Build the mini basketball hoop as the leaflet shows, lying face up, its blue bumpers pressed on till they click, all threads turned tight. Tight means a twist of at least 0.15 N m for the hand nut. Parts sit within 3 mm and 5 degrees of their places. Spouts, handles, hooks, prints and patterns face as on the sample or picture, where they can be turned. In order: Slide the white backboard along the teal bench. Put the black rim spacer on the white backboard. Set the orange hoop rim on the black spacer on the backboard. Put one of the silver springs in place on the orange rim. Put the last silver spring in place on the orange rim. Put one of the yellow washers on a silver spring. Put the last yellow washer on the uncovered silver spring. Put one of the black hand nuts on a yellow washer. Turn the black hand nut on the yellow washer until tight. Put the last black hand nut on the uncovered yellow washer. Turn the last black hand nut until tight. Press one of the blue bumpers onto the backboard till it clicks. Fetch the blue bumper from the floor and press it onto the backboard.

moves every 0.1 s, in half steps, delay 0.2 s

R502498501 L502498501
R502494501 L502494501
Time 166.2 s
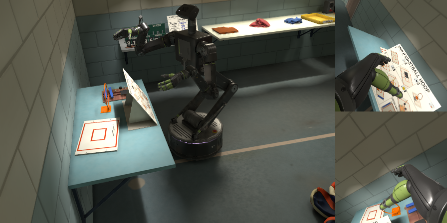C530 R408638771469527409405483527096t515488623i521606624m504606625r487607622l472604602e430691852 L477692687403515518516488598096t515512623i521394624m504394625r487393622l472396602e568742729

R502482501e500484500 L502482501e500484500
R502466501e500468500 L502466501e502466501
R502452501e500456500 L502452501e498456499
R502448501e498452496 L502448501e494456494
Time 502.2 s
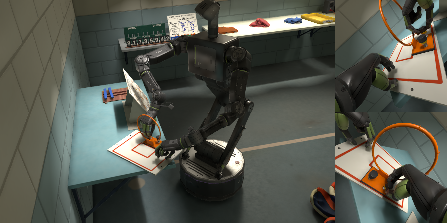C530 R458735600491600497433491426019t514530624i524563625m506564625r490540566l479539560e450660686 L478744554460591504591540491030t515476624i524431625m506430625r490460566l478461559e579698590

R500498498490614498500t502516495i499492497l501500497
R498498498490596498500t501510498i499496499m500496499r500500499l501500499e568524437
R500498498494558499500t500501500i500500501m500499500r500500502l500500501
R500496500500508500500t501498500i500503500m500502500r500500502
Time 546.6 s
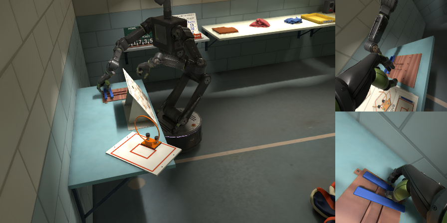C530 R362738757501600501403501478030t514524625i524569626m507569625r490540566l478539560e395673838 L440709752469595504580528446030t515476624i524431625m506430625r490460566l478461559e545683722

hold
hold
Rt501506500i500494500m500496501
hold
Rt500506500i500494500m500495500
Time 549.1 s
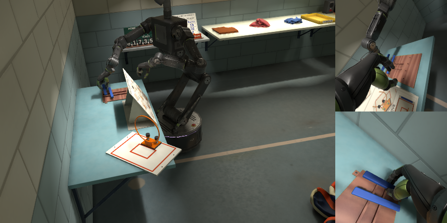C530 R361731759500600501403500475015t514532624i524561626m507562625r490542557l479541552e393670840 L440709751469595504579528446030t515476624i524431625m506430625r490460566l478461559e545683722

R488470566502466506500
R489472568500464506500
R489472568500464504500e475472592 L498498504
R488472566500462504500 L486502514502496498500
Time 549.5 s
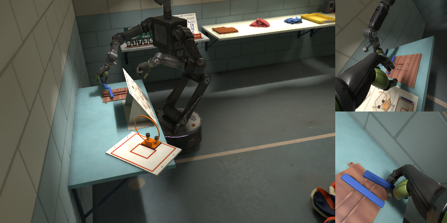C530 R358723773495600501413496451015t515532624i525561626m507562625r490542556l478541551e384666862 L440709752469595504579528446030t515476624i524431625m506430625r490460566l478461559e545683722

R486472564500462506500 L468506528504490498500
R486472564502464506500i497485494r500501500 L442514540506482496500
R486472564502464504500 L422518543508476492500
R486474564500464504500 L408522537508470490500
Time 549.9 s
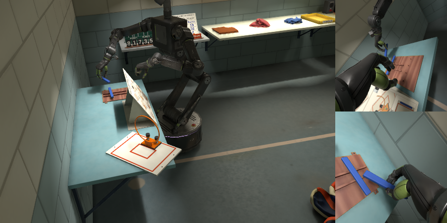C530 R355717786490600500430493429015t515532624i525561626m507562625r490543556l478541551e381660881 L433711757471596505584528453030t515476624i524431625m506430625r490460566l478461559e536691724

R486474564500464506500 L400526527506466490500
R488472564500464506500 L398528515504464490500
R488470562500464506500 L400528507502464488500
R488472562500464506500 L406528501502464486500
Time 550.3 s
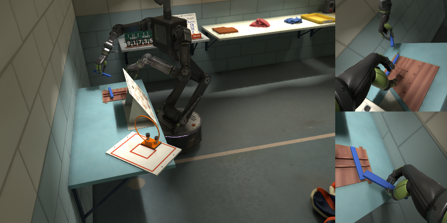C530 R352713798487599498449491414015t515532624i524561625m507562625r490543556l478541551e382656893 L414717762477597504593523472030t515476624i524431625m506430625r490460566l478461559e518701731

R488474564502464506500 L408530499502464486500
R486472564502464506500 L412530497502464486500
R486470566502464506500 L414532497502466486500e410478535
R486470566502464506500 L418530493502466486500e414468531
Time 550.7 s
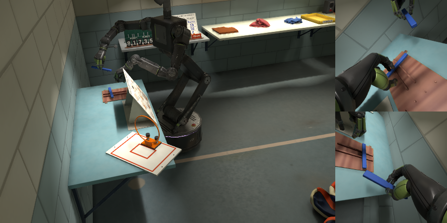C530 R349708812484599494474490404015t515532624i524561625m507562625r490543556l478541551e386651907 L394723763487599501599513498030t515476624i524431625m506430625r490460566l478461559e496704742

R488472562502464506500 L424528491500466488500e418468541
R492476552500470506500 L440522494500470490500
R494480540500476504500 L456516494500478492500
R498488522 L478510494500488496500
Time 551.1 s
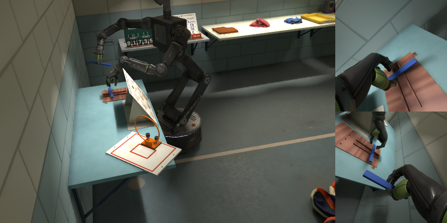C530 R346701827482598490503490401015t515532624i524561625m507562625r490543556l478541551e392648919 L375730762499600500597501525030t515476624i524431625m506430625r490460566l478461559e473697753

R502494506
hold
hold
hold
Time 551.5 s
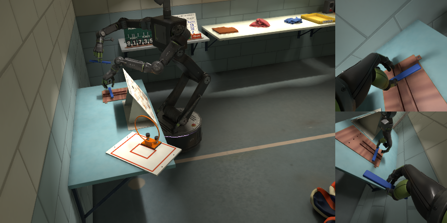C530 R345700830482598489509490401015t515532624i524561625m507562625r490543556l478541551e392648920 L372732761501600500595499530030t515476624i524431625m506430625r490460566l478461559e470696755

hold
R504498500
R504500498 L504498498
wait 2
R504496500
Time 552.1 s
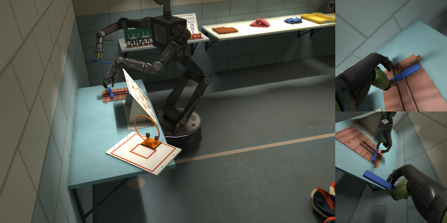C530 R345700830482598489509490401015t515532624i524561625m507562625r490543556l478541551e392648920 L372732761501600500595499530030t515476624i524431625m506430625r490460566l478461559e470696755

hold
L504506500
L504524500
L504534500
L504530500
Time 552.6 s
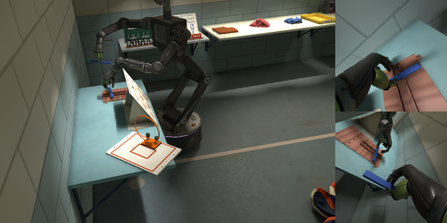C530 R346701830482598489509490401015t515532624i524561625m507562625r490543556l478541551e392648920 L373733761501600500595499530030t515476624i524431625m506430625r490460566l478461559e470696755

L502526500
L502526498
L502518500
L504506500502500500500
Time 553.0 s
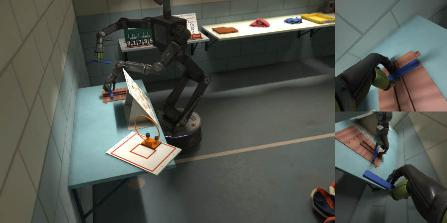C530 R346700830482598489508490401015t515532624i524561625m507562625r490543556l478541551e392648920 L373741761501600500595499530030t515476624i524431625m506430625r490460566l478461559e471698757

Ri497484494
L502496498500500500500
hold
Lt500496500i500505500m500504500
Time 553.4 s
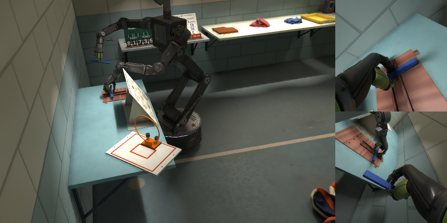C530 R346700830482598489508490401015t515532624i524561625m507562625r490543556l478541551e392648920 L373742761501600501595499530030t515476624i524431625m506430625r490460566l478461559e472698757

hold
Lt500496500i500505500m500505500
Lt500496500i500505500m500505500
Lt500496500i500505500m500505500
Lt500496500i500505500m500505500
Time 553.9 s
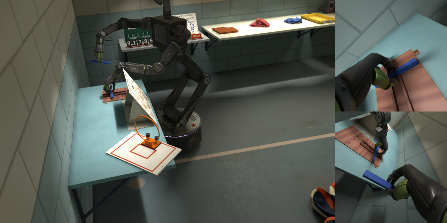C530 R346700830482598489508490401015t515532624i524561625m507562625r490543556l478541551e392648920 L373742761501600501595499530022t515472624i524435625m506434625r490460566l478461559e472698757

Lt501496499i499503499m500502499
Lt502484495i498507497m499506497r500500498l501500498
Lt503474490i498511495m499510494r500500497
Lt503472489i498513495m499512494l501500497
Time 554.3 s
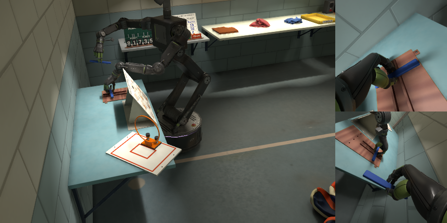C530 R346700830482598489509490401015t515532624i524561625m507562625r490543556l478541551e392648920 L373742761501600501595499530018t515471625i524439626m507438626r490460566l478461559e472698757

Li498514495r500500497
Lm500512495r500500497l501500497
hold
Lr500500497l500500498
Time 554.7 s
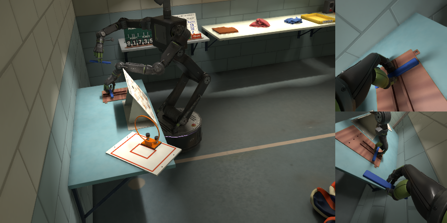C530 R346701830482598489509490401015t515532624i524561625m507562625r490543556l478541551e392648920 L373742761501600501595499530015t515469624i524439625m506438624r490460563l479461557e472698757

Ll500500498
hold
Lr500499498l500499498
L502488500
L502472500
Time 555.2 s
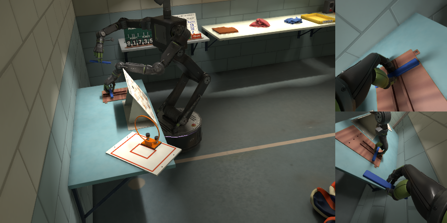C530 R346700830482598489508490401015t515532624i524561625m507562625r490543556l478541551e392648920 L373742761501600501595499530015t515468624i524439625m507438625r490460559l479461553e472698757

L504456500r500499499l500499499
L504450500500502502500
L506444500498506502500
L510434500498514504500m498513494r499499499l500499499
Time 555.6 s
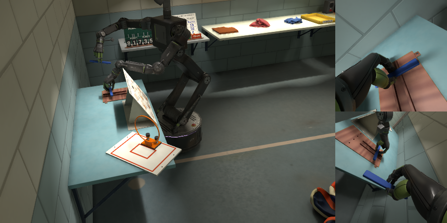C530 R346701830482598489508490401015t515532624i524561625m507562625r490543556l478541551e392648920 L373738761501600501595499530015t515469624i524439625m507438625r490459557l478460552e471697756

L514420500498522506500
L520406502496528508500
L522398504494532510500e504474458
L522394502494532510500
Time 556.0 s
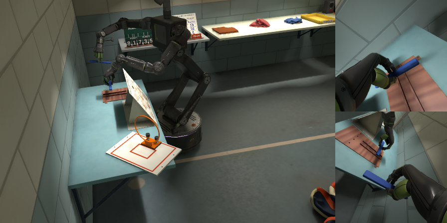C530 R346701830482598489509490401015t515532624i524561625m507562625r490543556l478541551e392648920 L374724761498600499598502521015t515469624i524439625m506439625r490458556l478458551e472695752

L520396502496532510500e498456450
L520396502496534510500e498446446
L522394500496534510500e496446456
L522394500496534510500
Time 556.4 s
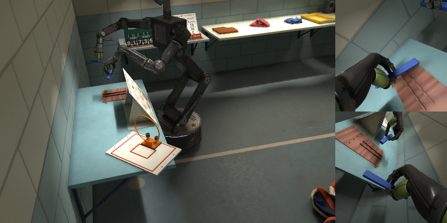C530 R346701830482598489509490401015t515532624i524561625m507562625r490543556l478541551e392648920 L378699762488599497599512494015t515469624i524439625m505439625r490458556l478458551e473686739

L520398502496532510500
L520402502494530508500
L518414502496526508500
L514434500498520506500
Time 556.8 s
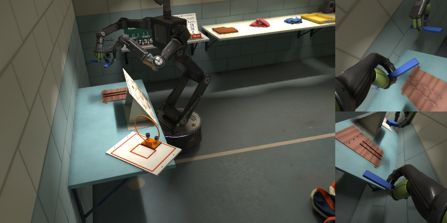C530 R346700830482598489509490401015t515532624i524561625m507562625r490543556l478541551e392648920 L381679762481598497594517472015t515469624i524439625m505439625r490458556l478458551e472678734

L510460500498512504500
L506482498
Rt504527490i496483493m499488495
hold
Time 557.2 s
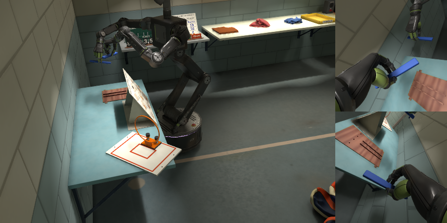C530 R346701830482598489508490401015t515532624i524561625m507562625r490543556l478541551e392648920 L384665763476597498588521457015t515469624i524439625m505439625r490458556l478458551e470671731

hold
B501501501
B504505503
B508510506
